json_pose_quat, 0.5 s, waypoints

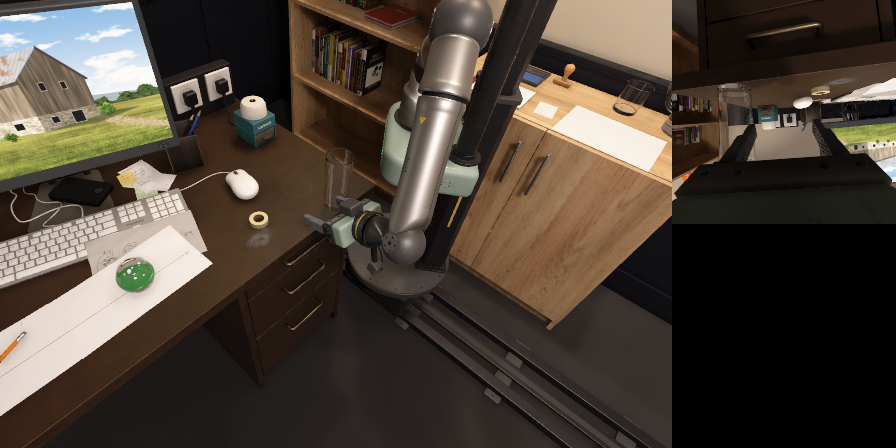R 247 425 835, 71 -58 -39, 63 78 0, 80. Base. Camera 165 989 1418, 7 -67 -74, -98 -17 6
{"arm": {"position": [0.247, 0.425, 0.835], "rotation": [0.520, 0.278, 0.785, -0.187], "gripper": 0.080}, "base": [0.000, 0.000, 0.000]}

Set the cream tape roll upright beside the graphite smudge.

{"arm": {"position": [0.371, 0.439, 0.791], "rotation": [0.521, 0.245, 0.803, -0.156]}}
